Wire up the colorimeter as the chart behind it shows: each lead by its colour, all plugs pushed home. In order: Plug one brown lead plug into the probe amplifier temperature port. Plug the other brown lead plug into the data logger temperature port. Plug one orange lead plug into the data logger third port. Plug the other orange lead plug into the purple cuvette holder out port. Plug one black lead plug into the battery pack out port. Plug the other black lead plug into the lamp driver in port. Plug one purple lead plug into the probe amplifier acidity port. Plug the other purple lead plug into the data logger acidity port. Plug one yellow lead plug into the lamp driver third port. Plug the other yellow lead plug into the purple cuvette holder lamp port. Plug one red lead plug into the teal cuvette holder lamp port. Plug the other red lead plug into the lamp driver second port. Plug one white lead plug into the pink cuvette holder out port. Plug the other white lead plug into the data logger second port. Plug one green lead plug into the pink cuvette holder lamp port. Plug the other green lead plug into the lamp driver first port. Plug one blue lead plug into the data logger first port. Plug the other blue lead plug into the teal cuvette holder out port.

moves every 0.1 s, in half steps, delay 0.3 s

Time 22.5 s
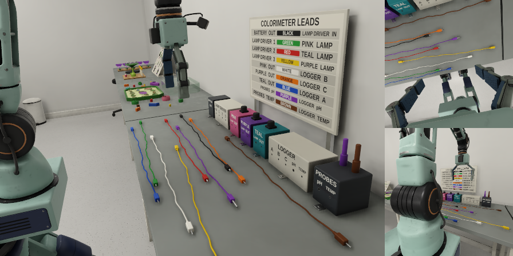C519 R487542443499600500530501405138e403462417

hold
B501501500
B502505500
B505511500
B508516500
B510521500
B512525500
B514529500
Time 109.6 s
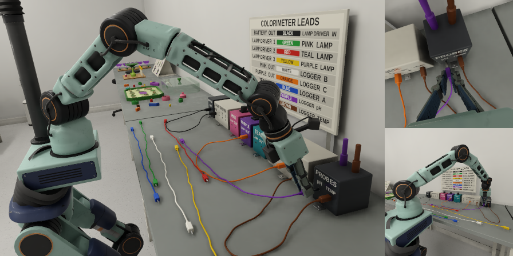C519 R566606422541590513527502404013e462501431

hold
R499498498
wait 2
R504498501
R511498501
R520498505499500498500
R527498507
R531498507
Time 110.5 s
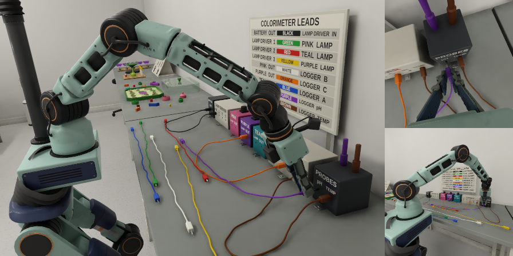C519 R566606422540591513527502404013e462501431

R532498509
R538498510
R538498510
R527498507
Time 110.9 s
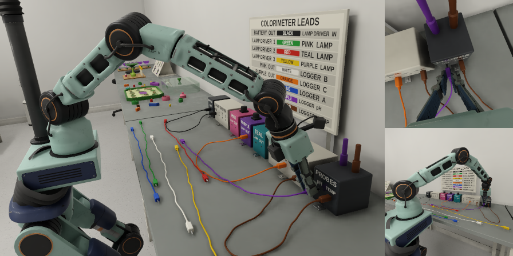C519 R569606423539591513528502404013e465504432

hold
hold
R511498501
R499498498
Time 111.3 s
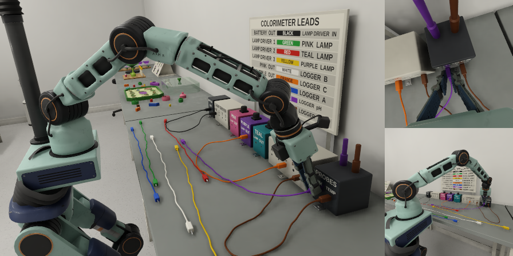C519 R571606423539591513528502404013e467506433

R497498497
R498498499499500498517
hold
hold
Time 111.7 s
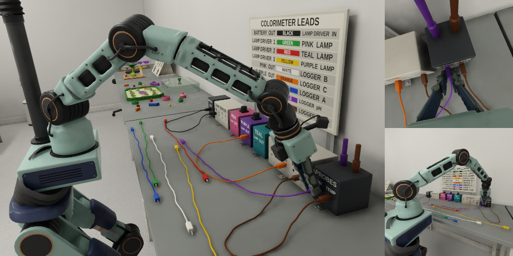C519 R571606423540591513528501404013e466505433

R500500500
hold
hold
hold
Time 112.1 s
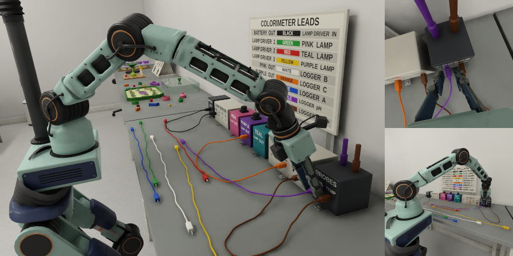C519 R571606423541590513528501404030e465504432

hold
R496492499
R489480499
R480464497
R471456502500498500500
R462454520500492500500
R453462539501484502500
